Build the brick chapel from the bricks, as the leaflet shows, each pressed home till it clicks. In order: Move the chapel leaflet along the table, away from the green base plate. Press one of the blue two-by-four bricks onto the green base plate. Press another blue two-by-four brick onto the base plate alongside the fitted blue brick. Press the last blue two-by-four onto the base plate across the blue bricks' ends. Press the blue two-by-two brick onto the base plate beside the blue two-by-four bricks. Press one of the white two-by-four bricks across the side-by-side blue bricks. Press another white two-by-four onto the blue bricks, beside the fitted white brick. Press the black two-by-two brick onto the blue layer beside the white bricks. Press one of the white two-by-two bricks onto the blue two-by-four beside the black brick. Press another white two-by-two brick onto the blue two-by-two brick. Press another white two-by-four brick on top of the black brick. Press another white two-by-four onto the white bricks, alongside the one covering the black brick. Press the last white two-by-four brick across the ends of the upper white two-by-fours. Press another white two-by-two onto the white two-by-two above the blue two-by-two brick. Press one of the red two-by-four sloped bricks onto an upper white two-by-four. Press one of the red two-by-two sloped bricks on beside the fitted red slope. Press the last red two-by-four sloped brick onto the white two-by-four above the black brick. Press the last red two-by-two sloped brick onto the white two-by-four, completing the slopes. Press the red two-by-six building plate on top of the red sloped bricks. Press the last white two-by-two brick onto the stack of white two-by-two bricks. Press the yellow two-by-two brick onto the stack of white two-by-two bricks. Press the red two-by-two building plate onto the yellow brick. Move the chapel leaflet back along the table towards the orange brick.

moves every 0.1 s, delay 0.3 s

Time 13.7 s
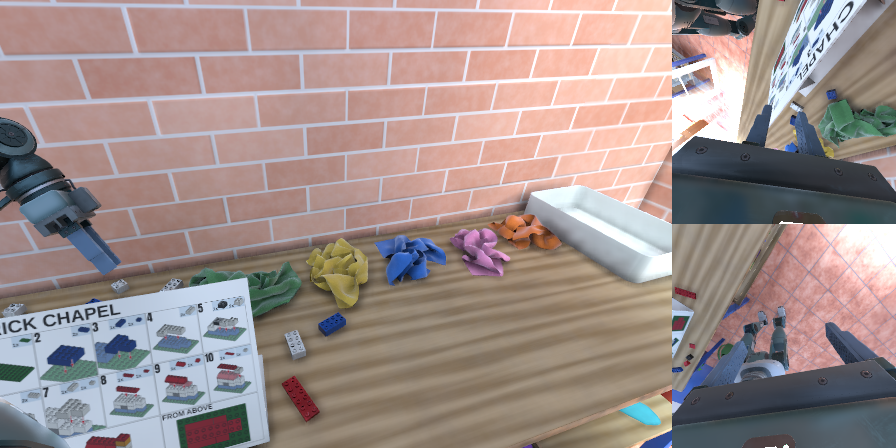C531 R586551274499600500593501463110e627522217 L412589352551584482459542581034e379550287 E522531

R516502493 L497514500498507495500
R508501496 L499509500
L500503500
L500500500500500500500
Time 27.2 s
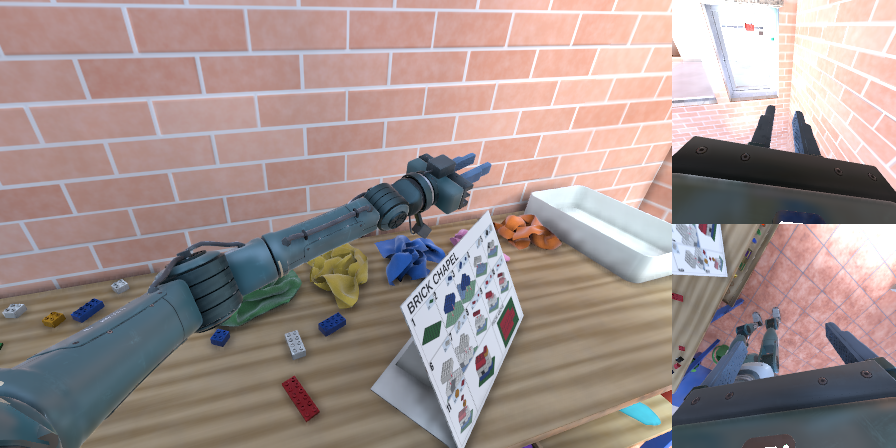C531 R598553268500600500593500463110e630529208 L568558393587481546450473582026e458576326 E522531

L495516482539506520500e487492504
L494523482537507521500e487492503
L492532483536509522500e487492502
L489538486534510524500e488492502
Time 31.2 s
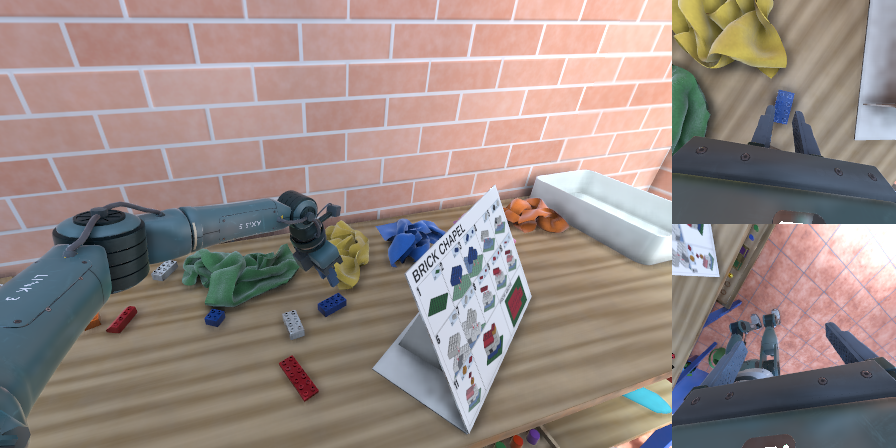C531 R598554268500600500593500463110e630528207 L498629394527594521562500421026e432561328 E522531

R500508500e499511502 L500508500e498511500
hold
hold
hold
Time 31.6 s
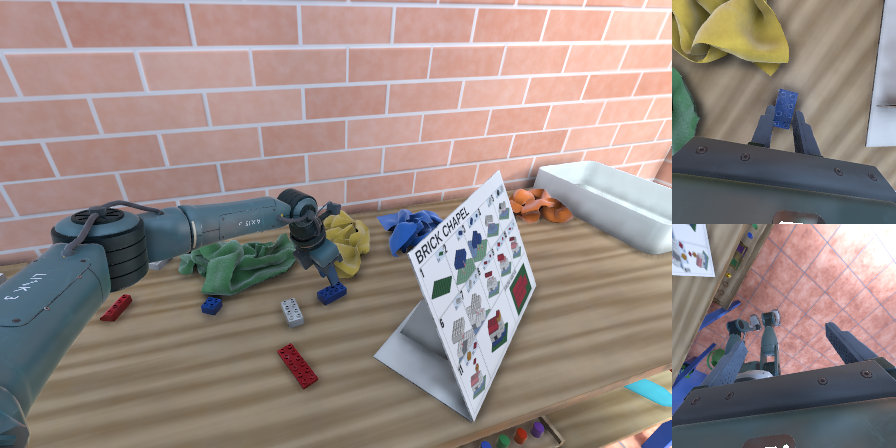C531 R598553268500600500593500463110e630528207 L498628394527594521562500421026e432561328 E522531

L500501500
L500500500500500500522
hold
L500500500
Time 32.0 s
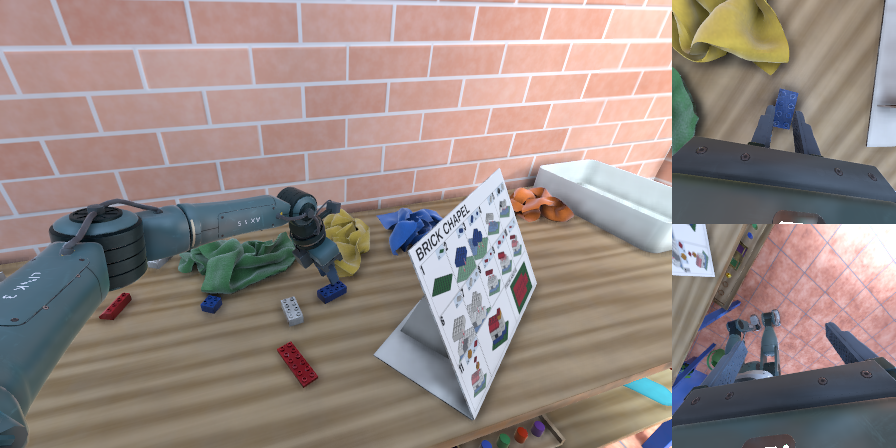C531 R598552268500600500593500463110e630528208 L498627394527594521562500421026e432561329 E522531

R500500500
L500501500
L501509500500501500500
L504521499500502500500
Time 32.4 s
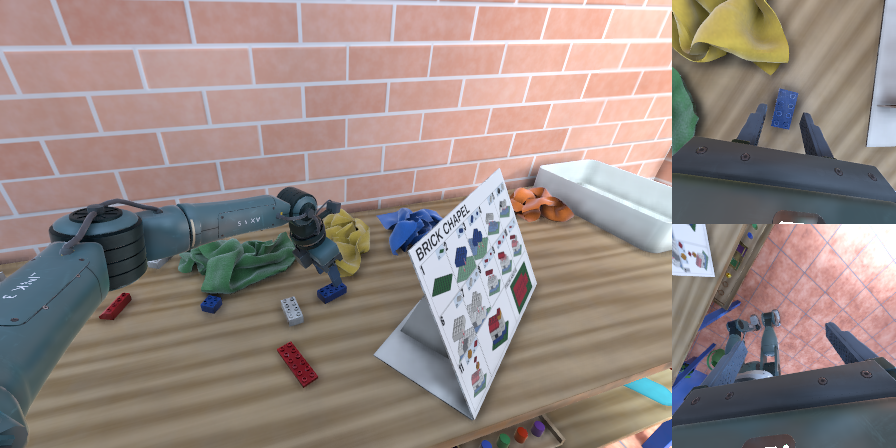C531 R598552268500600500593500463110e630528208 L498627394527594521562500421048e432561328 E522531

L504525499500502500500
L501522500
L500514500
hold
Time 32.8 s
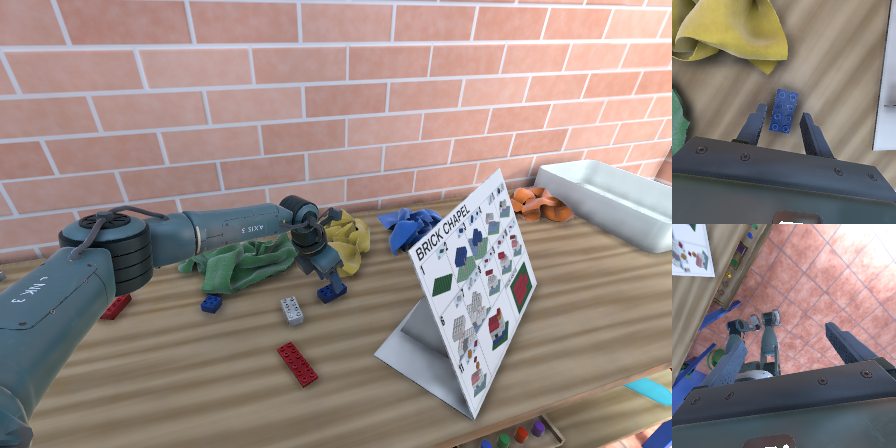C531 R598552268500600500593500463110e630528208 L499633393527594520560500420048e433564328 E522531

hold
L500500500500500500460
L500500500500500500460
L500500500500500500460
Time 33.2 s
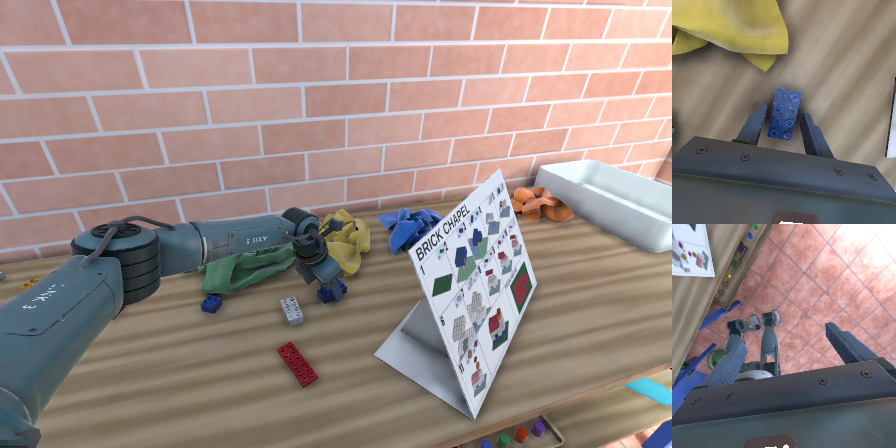C531 R598552268500600500593500463110e630528208 L499638393528594520560500420048e435567328 E522531

L500500500500500500463
hold
hold
hold
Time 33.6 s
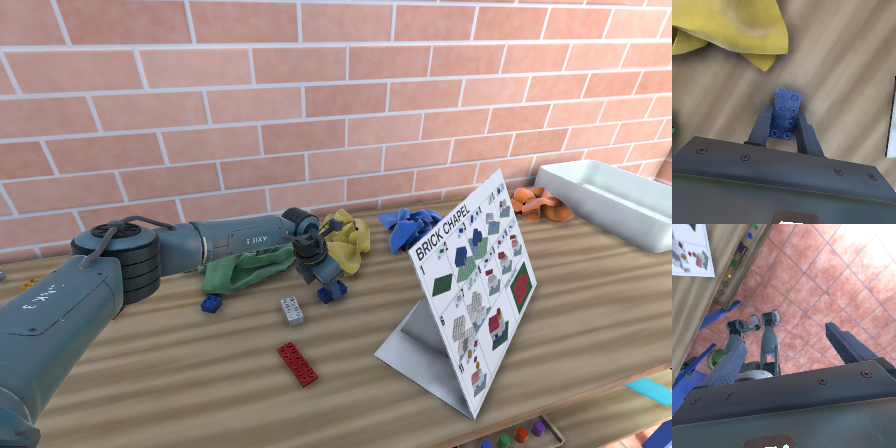C531 R598552268500600500593500463110e630528208 L499638393527594520560500420030e435567328 E522531

hold
L492489498
L481478496
L467477494
L457481491500500500500
L452484490
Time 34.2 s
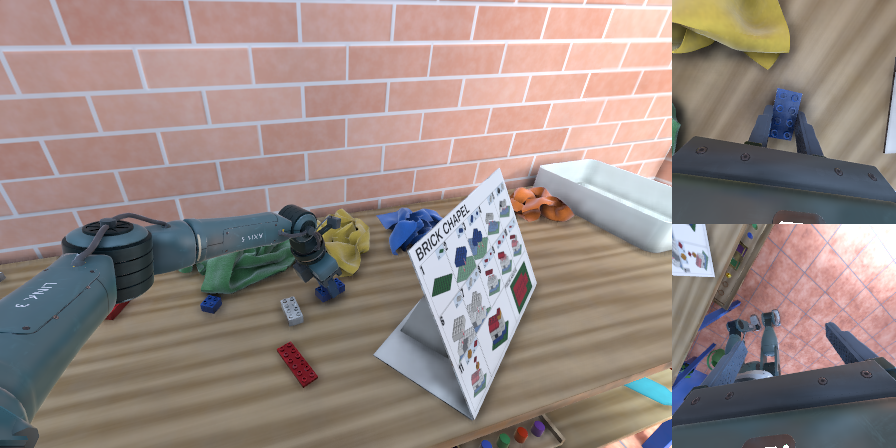C531 R598552268500600500593500463110e629528208 L495633393527594521560500420030e430564328 E522531

L452485490
L452485490
L451485490
L451485490
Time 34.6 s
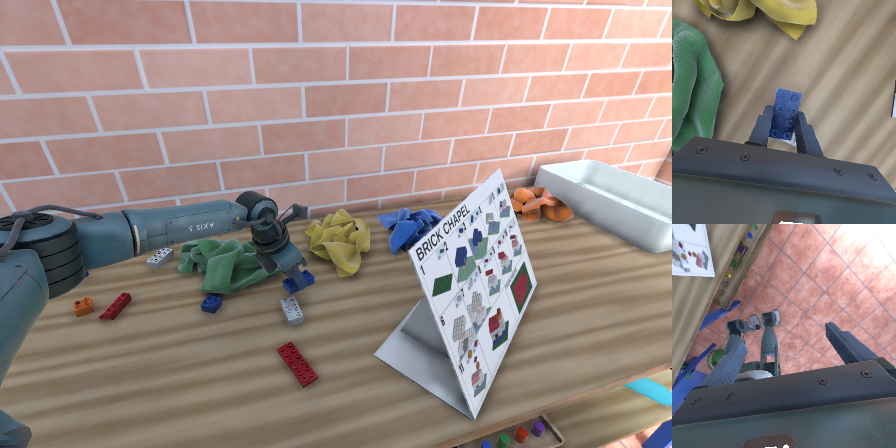C531 R598552268500600500593500463110e630528208 L478627389527594521560500420030e416561323 E522531

L452485490
L452485490
L452486490
L454487490
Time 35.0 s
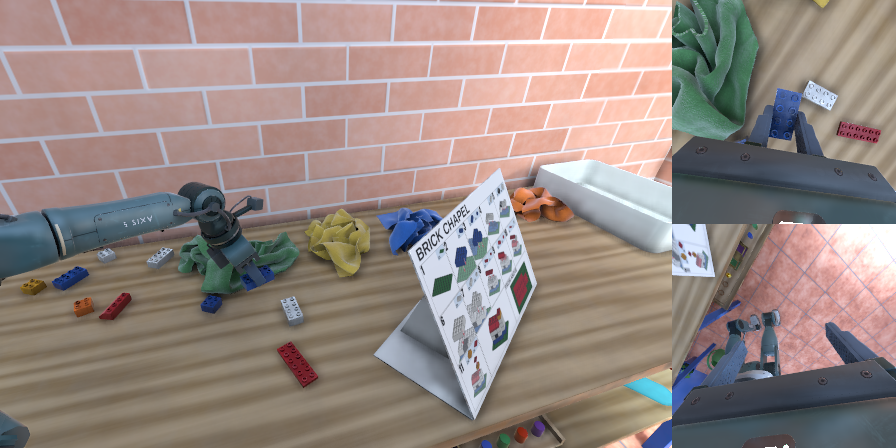C531 R598552268500600500593500463110e630528208 L456620385527594521560500420030e400557314 E522531

L458488491
L468491494
L479493496
L490497498
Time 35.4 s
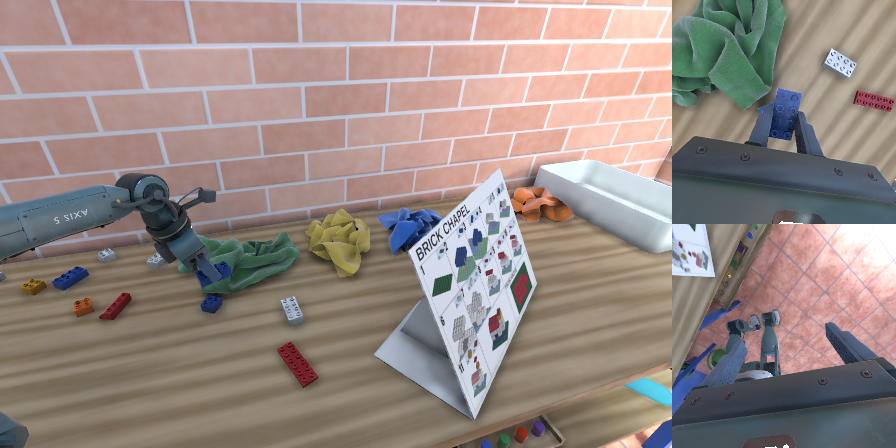C531 R598552268500600500593500463110e630528208 L436614380528594521560500420030e389554303 E522531

hold
hold
hold
B498501500
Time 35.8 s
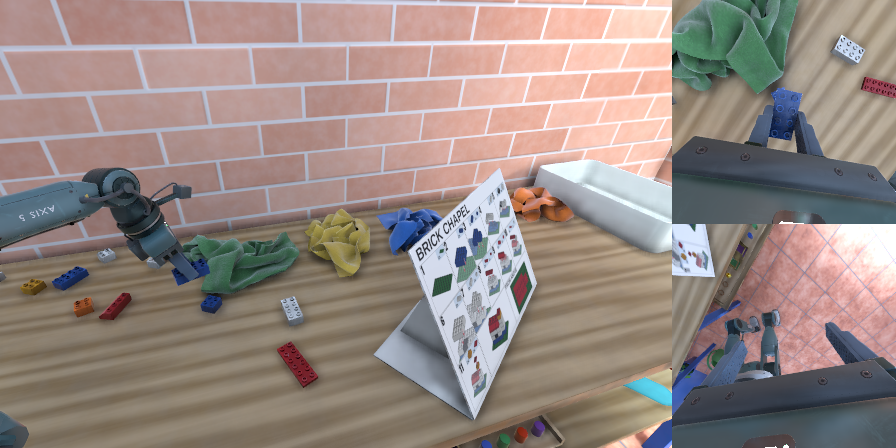C531 R598552268500600500593500463110e630528208 L428612379527594521560500420030e385553298 E522531

B495506498
B490513495
L499500500 B485519493
B481524491
B478528489
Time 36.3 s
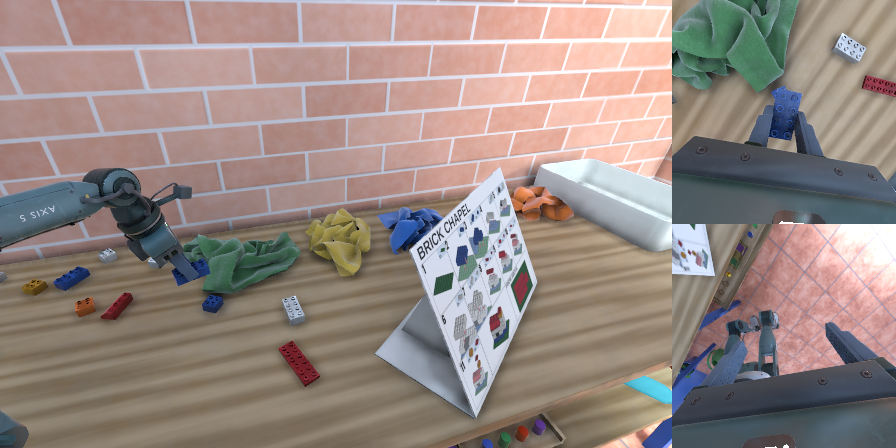C531 R598553268500600500593500463110e630528208 L428612379527594520560500420030e386553298 E522531

B475532487
B473534487
B473535487
B473534487
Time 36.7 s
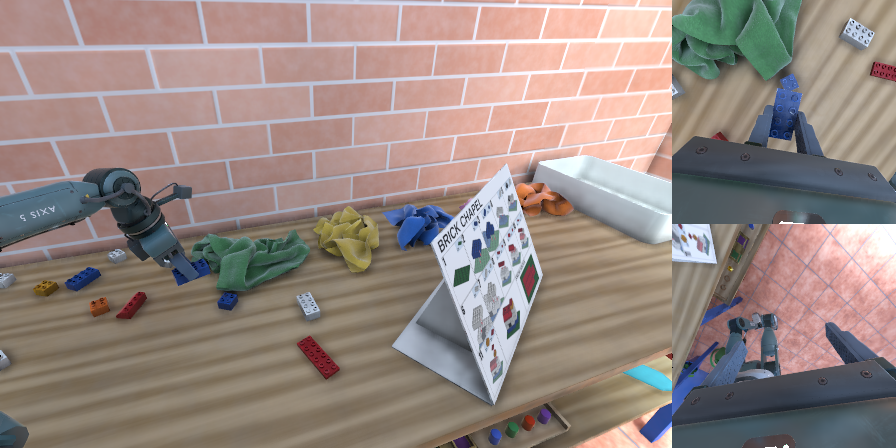C531 R598553268500600500593500463110e629528208 L428612379527594520560500420030e385553298 E522531

B474533487
B477530489
B481525491
B485519493
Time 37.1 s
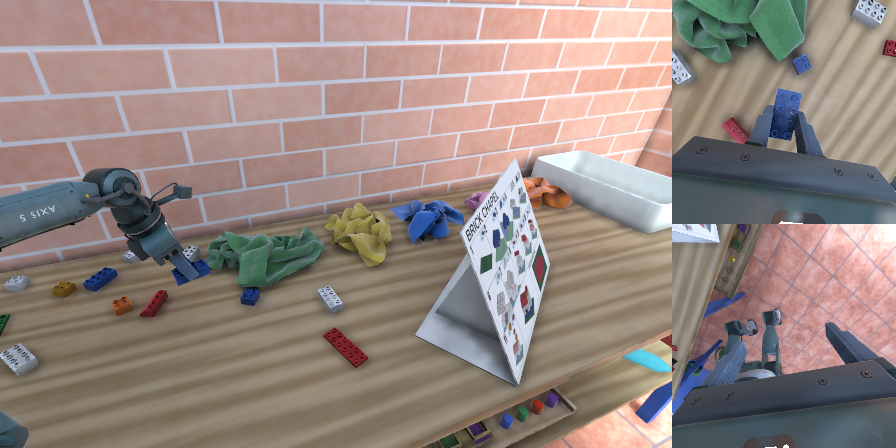C531 R598552268500600500593500463110e632528209 L428612379527594520560500420030e387553298 E522531

B489514494
B493508496
B497503499
B496504499
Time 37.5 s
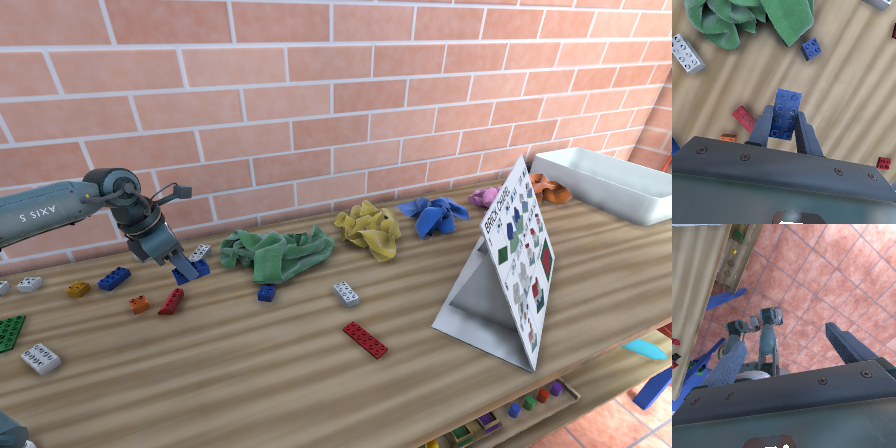C531 R598552268500600500593500463110e630528208 L428612379527594521560500420030e385553298 E522531

B490510497
B484517494
B479523493
B474528492
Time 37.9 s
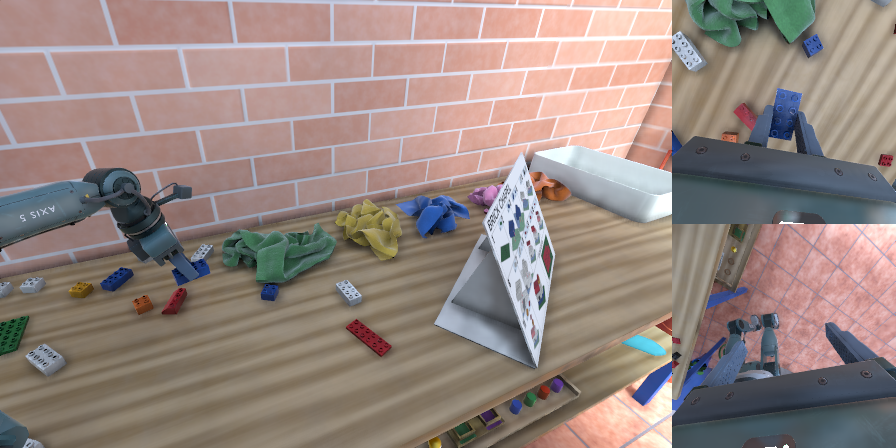C531 R598553268500600500593500463110e630528208 L428612379527594520560500420030e385553298 E522531

B470531490
B468533489
B467535489
B467536489
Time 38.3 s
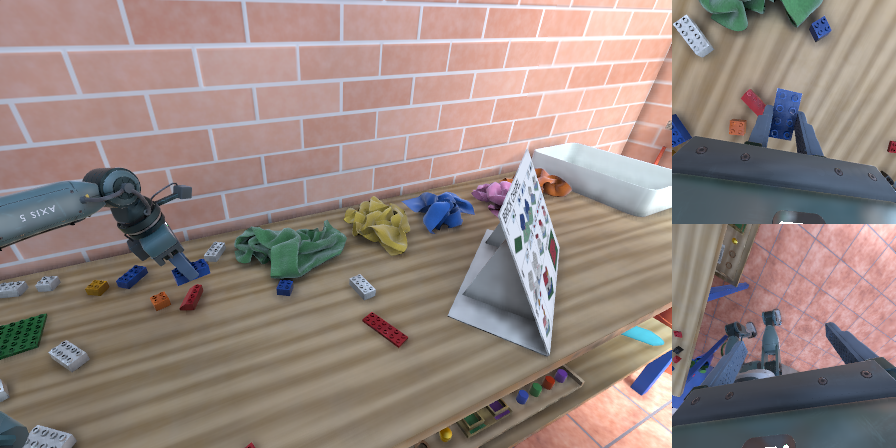C531 R598553268500600500593500463110e629528208 L428612379527594520560500420030e385553298 E522531

B467535489
B468533489
B471531490
B474527491
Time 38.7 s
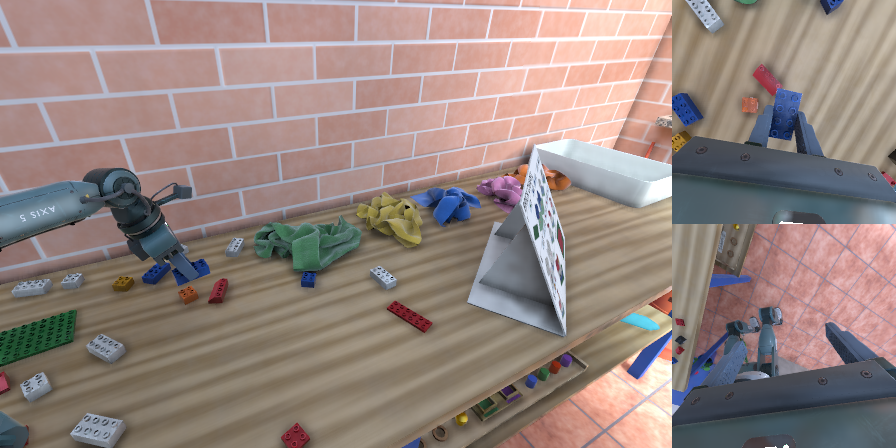C531 R598552268500600500593500463110e630528208 L428612379527594520560500420030e386553298 E522531

B478523493
B483518494
B488513496
B494507498
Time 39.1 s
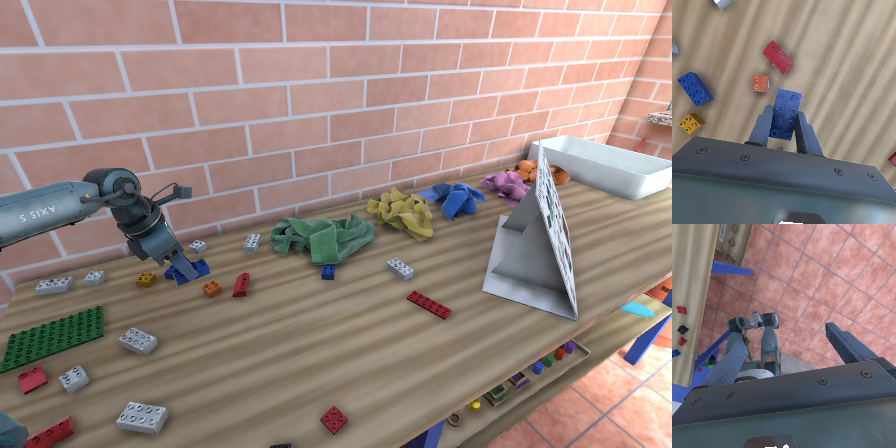C531 R598552268500600500593500463110e631528209 L428612379527594520560500420030e387553298 E522531

hold
hold
hold
hold
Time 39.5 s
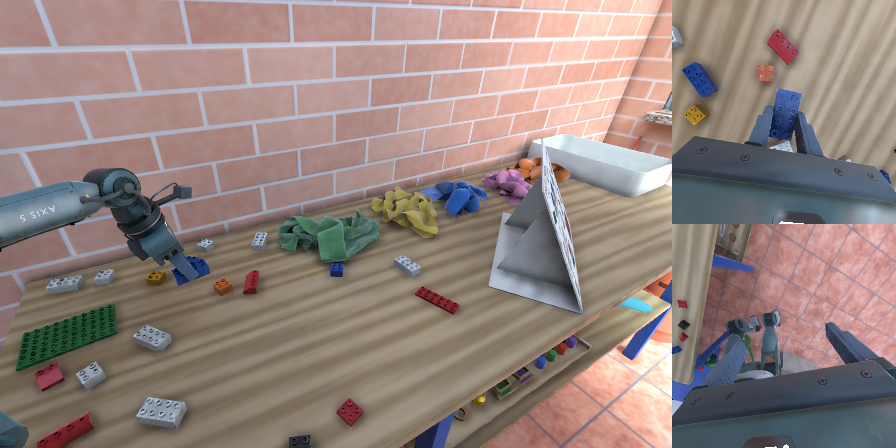C531 R598552268500600500593500463110e630528208 L428612379527594521560500420030e386553298 E522531

hold
L490494496
L478491492500501500500
L465499488
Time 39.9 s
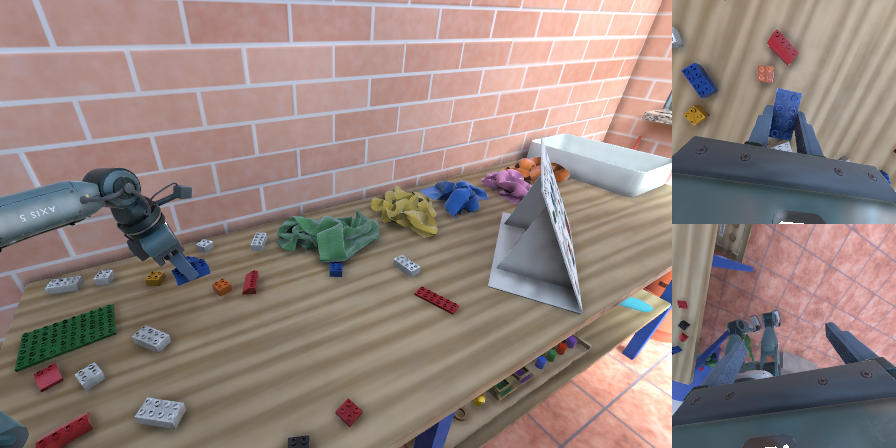C531 R598552268500600500593500463110e630528208 L428612379527594520560500420030e385553298 E522531

L456510485500501500500
L452515484
L452516484500501500500
L453516484500502500500
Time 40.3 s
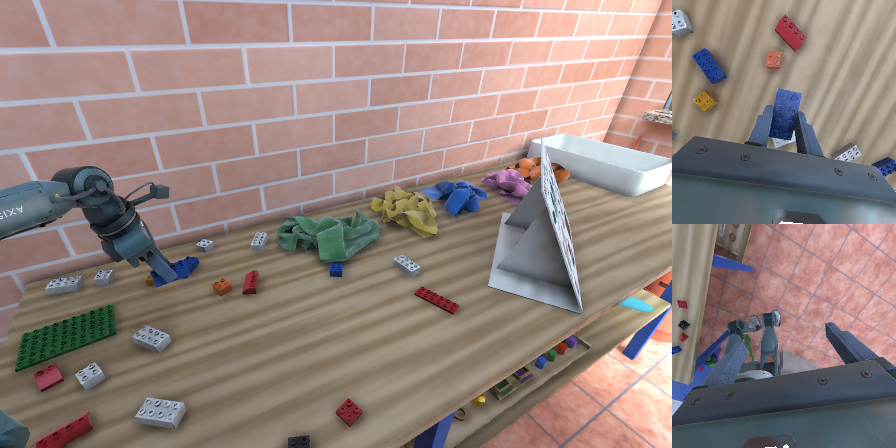C531 R598552268500600500593500463110e630528208 L417611375528594520559500419030e382552293 E522531

L452516484
L452516483499501500500
L453515483499501500500
L453515484500502501500
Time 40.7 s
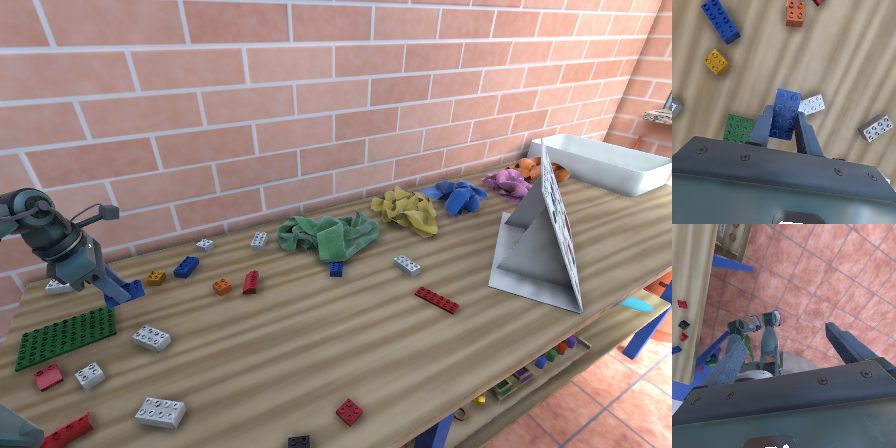C531 R598552268500600500593500463110e630528208 L393619367529594520557500418030e377550283 E522531

L453516484
L456516484500501500500
L461516486500501500500
L474516491
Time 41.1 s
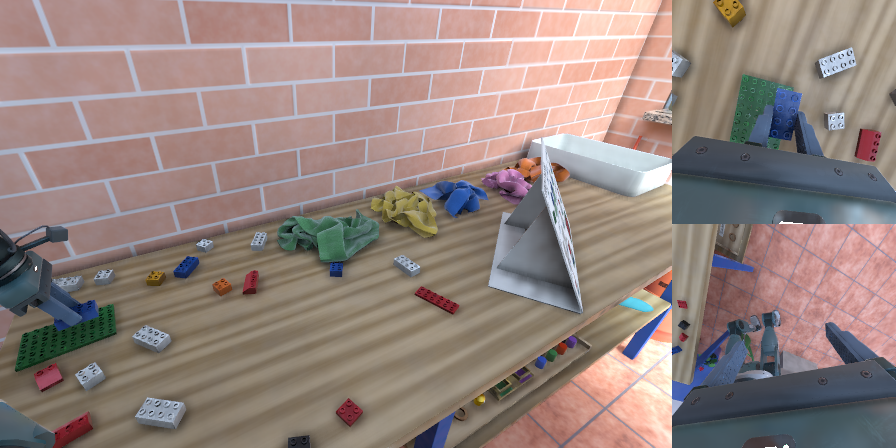C531 R598552268500600500593500463110e630528208 L373626360529594518556499417030e377550282 E522531

L487515496500501501500
L495509499
hold
L500500500
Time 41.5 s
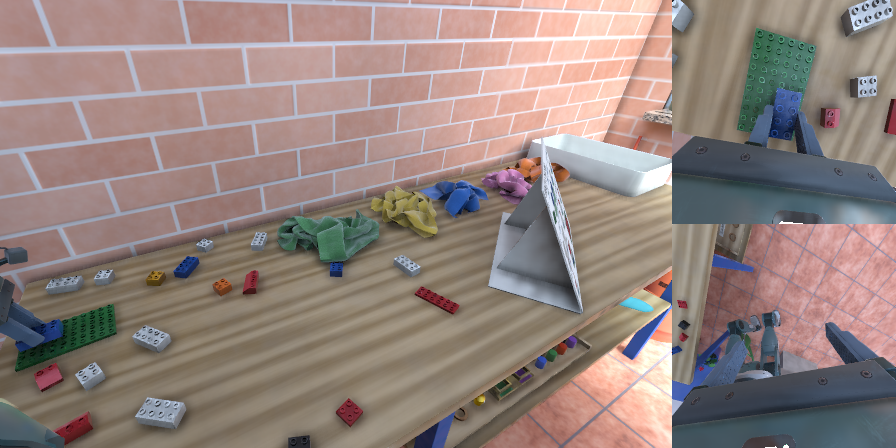C531 R598552268500600500593500463110e630528208 L361632356530594518555499416030e378551284 E522531

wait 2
L502502502
L504504503499501500500
L504506502
L502507501
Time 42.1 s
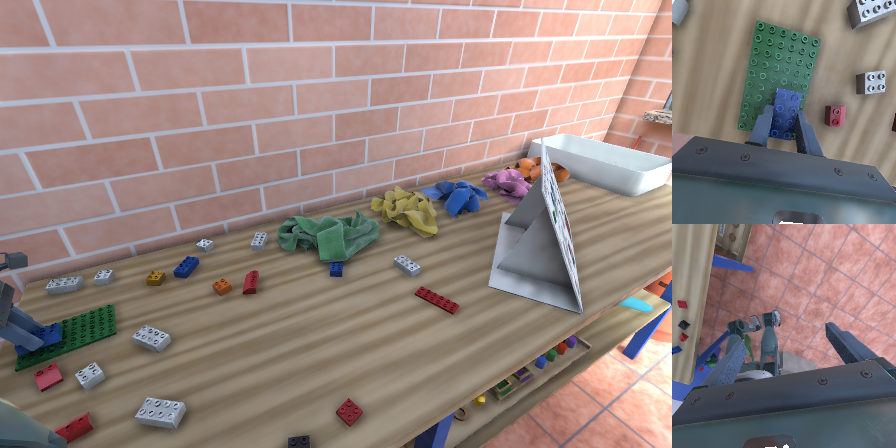C531 R598552268500600500593500463110e630528208 L360633356529594518554499416030e378552286 E522531

L500506500
L499505499
L500507500
L500511500
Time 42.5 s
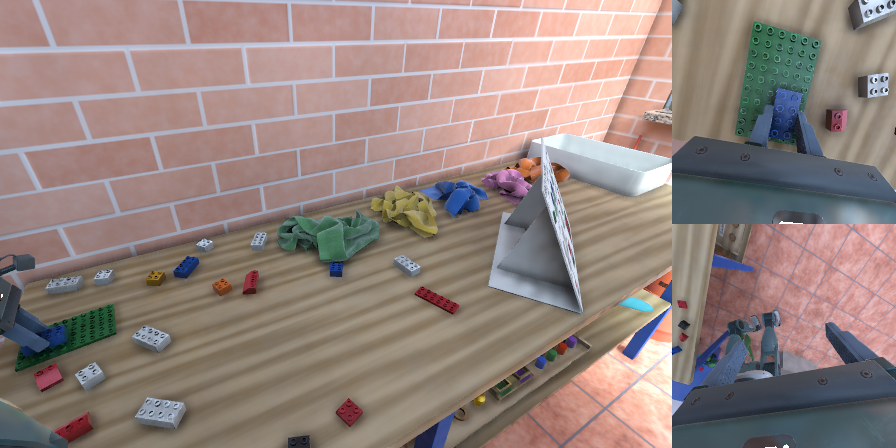C531 R598552268500600500593500463110e630528208 L362636357529594517554498416030e379553287 E522531

L501516500499501501500
L501520501498501502500
L502521501
L501520501
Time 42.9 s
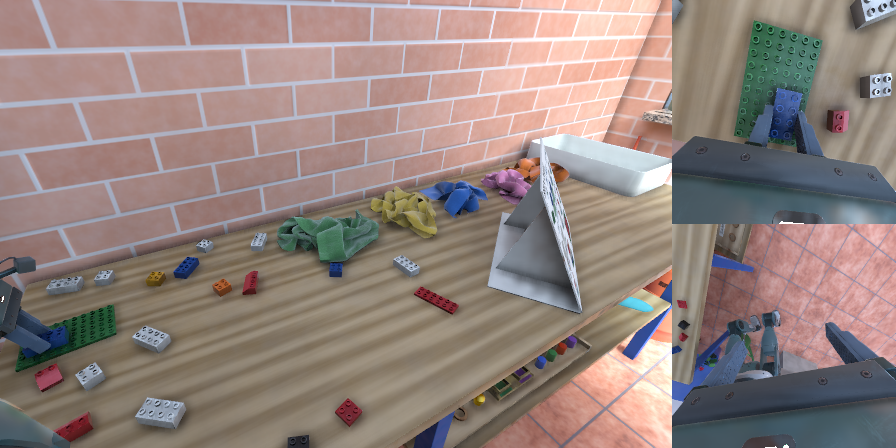C531 R598553269500600500593500463110e629528208 L361636357529594518554499416030e379554289 E522531

L501514500499501501500
L500507499499501500500
L500506499
hold
